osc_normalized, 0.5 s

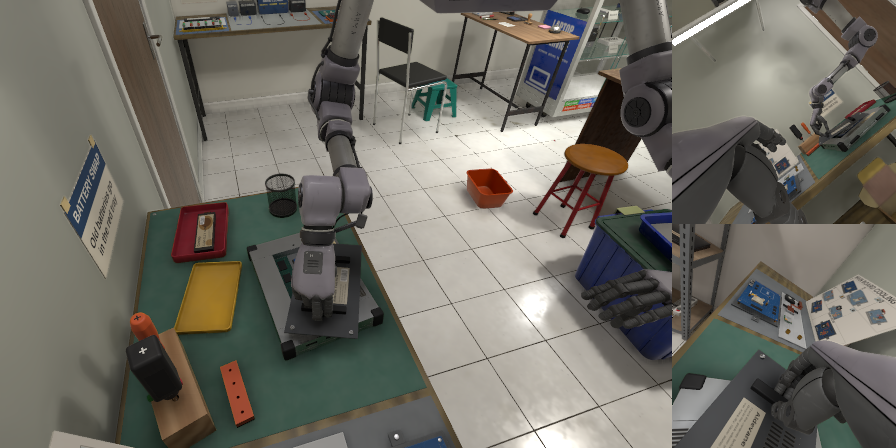R 385 -365 82, -4 1 -100, 98 -18 -5, 8, tips 15 35 124, 21 58 125, 5 58 125, -12 43 56, -28 40 51. L 508 104 160, 0 -68 -73, 0 73 -68, 96, tips 15 12 123, 26 -105 124, 5 -106 125, -16 -106 122, -40 -102 103. Base. Camera 827 -393 688, -75 9 -66, 12 99 0

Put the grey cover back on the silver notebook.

[-0.241, -0.015, 0.002, 0.001, -0.008, 0.561, 1.00, 0.000, 0.000, 0.000, 0.000, 0.000, 0.000, 0.000, 0.000, 0.000, 0.000, 0.000, 0.000, 0.000, 0.000, 0.000, 0.000, 0.000, 0.000, 0.000, 0.000, 0.000, -1.00, 0.000, 0.000, 0.000, 0.000, 0.000, 0.000, 0.000, 0.000, 0.000, 0.000, 0.000, 0.000, 0.000, 0.000, 0.000, 0.000, 0.000, 0.000]
